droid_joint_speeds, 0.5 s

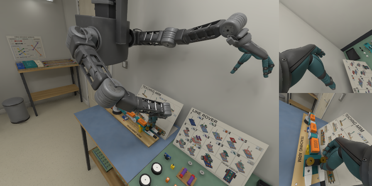R joints 58 19 -97 72 106 -61 -92, 404 3 980, -1 0 -100, -68 73 1, 31, tips 15 24 125, 24 70 126, 6 70 126, -10 40 67. L joints 95 -7 -63 27 34 -73 28, 790 54 1452, 14 25 -96, -99 2 -14, 96, tips 15 12 123, 21 -106 124, 4 -106 125, -13 -107 122. Torso joints 624. Base. Camera 633 -673 1591, -41 78 -47, 85 51 10

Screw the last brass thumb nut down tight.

[-0.01, -0.27, -0.03, -0.36, -0.03, -0.41, -0.63, 0.68, 0.000, 0.000, 0.000, 0.000, 0.000, 0.000, 0.000, 0.000, 0.000, 0.000, 0.000, 0.000, 0.00, 0.00, 0.00, -0.01, 0.00, 0.00, 0.00, 0.00, 0.000, 0.000, 0.000, 0.000, 0.000, 0.000, 0.000, 0.000, 0.000, 0.000, 0.000, 0.000, 0.000, 0.000, 0.000, 0.000]
